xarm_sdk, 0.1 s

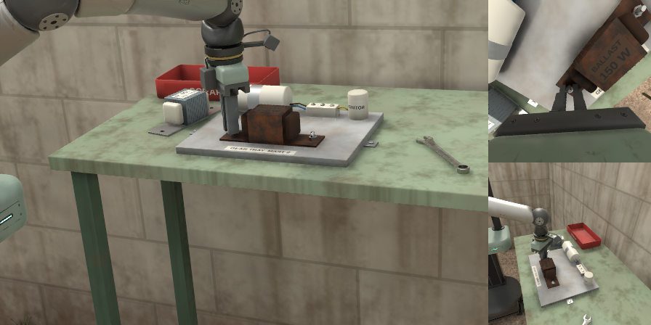R 472 377 915, 0 0 -100, 68 -73 0, 12. Camera 1071 -877 1388, -39 84 -37, 92 39 -8
arm.set_servo_cartesian([471.7, 376.8, 915.5, -179.7, 0.0, 43.1])
arm.set_gripper_position(95)

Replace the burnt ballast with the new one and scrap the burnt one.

arm.set_servo_cartesian([471.6, 376.8, 915.4, -179.7, 0.0, 43.1])
arm.set_gripper_position(172)
